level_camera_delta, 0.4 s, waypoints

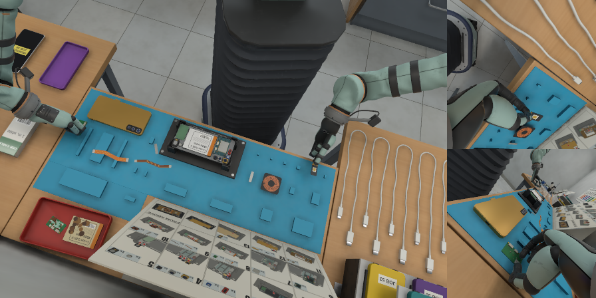R -346 720 323, 5 100 -1, 95 -5 -31, 4, tips 15 27 91, 15 51 92, 5 36 62. L 292 684 238, -45 6 -89, 5 -99 -9, 0, tips 14 -35 104, 15 -44 105, 5 -38 52. Base. Camera 724, 7 93 36, 100 -8 0

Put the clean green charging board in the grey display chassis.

R500505500499501500499t500500500i500500500m500500500 L501500500501500500501t502492497i501510496m500500500 B500500500
